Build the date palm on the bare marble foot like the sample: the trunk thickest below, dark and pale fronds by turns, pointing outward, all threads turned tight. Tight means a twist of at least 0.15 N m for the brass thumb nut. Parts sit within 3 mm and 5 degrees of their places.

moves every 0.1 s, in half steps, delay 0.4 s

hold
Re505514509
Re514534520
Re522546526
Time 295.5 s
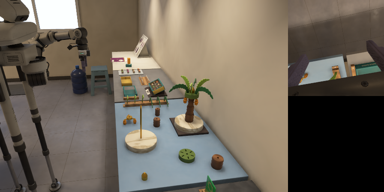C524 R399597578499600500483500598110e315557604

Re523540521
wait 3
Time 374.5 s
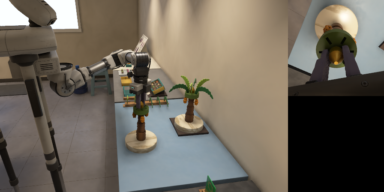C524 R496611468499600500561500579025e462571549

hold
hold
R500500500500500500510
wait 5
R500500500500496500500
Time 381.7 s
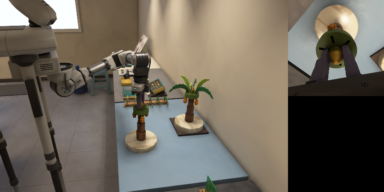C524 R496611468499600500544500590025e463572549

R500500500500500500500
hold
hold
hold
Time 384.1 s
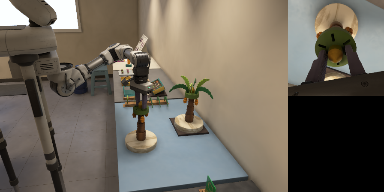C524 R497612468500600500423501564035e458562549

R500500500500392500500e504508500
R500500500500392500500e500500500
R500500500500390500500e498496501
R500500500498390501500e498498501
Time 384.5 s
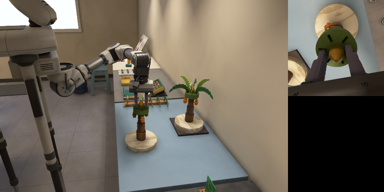C524 R497612468500600500400500491035e459562549

R500500500498390501500e497492499
R500502500501390502500e502502499
R500500500501390502500e501498497
R500500500500392500500e503508501
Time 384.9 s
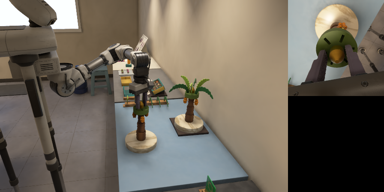C524 R497612468500600500436501423035e459562549

R500498500500392500500e496496501
R500500500498392501500e500502500
R500500500500392500500e498496501
R500500500500426500500
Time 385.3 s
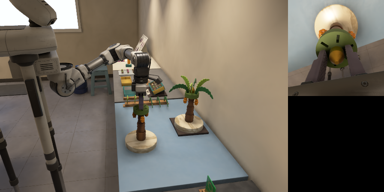C524 R497612468500600500509500400035e459562549

R500500500500468500500
hold
R500500500500500500465
hold
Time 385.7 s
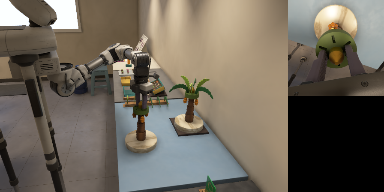C524 R497612468500600500575500434035e459562549

hold
hold
hold
hold
hold
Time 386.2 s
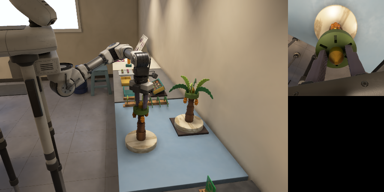C524 R497612468500600500579500439035e458561549

hold
R500502500500544500500
R500502500500586500500
R498502501500608500500e520546501
R498502501500610500500
R498502501500610500500
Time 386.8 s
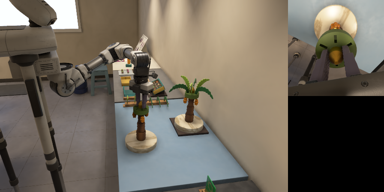C524 R497612468500600500577500437025e458561549

R498502501502610499500e506516500
R499502503502610499500e501504502
R497502503502610499500
R498502505502610499500e497498503
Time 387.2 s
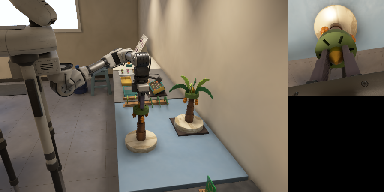C524 R497612468500600500513500401025e462568549

R500502504501610497500
R500502504501610497500e495494504
R500502506501610497500e495494504
R500502506501610497500
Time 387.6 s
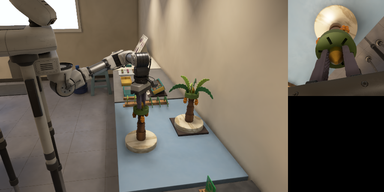C524 R497612467500600500439500421025e463572549

R500502506501610497500e497498503
R502502506501610497500
R502502506501610497500e499502503
R504502505501610497500e495494504
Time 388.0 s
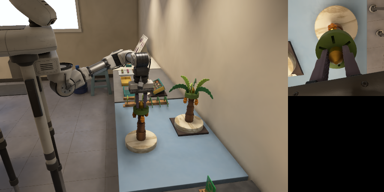C524 R496612467500600499401500487025e462571549

R505502507500610496500
R504502505500610496500e497500503
R504502505500610496500e497498503
R506502504499608496500e497498503
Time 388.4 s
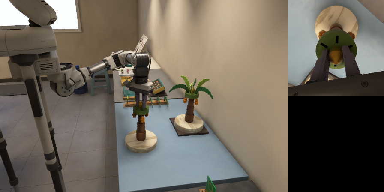C524 R496612467499600499421500561025e463572549

R506502504499608498500e495494504
R505502502499610498500
R505502502499604498500
R505502502499566498500
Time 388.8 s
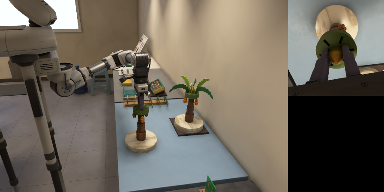C524 R496612468499600500487500599025e463571549

R504502500499526498500
R504502500
hold
R500500500500500500500
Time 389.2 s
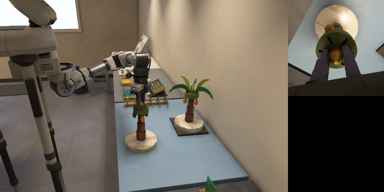C524 R496612468499600500557500582025e463573549

hold
hold
hold
R502500499500500500510
hold
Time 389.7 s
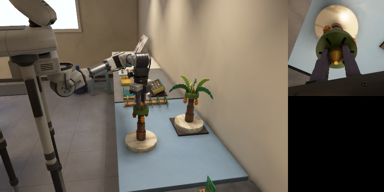C524 R496612468499600500561500579025e464574548

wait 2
R500500500500496500500
R500502500499464498500
R503502501499422498500
R503500501497398499500
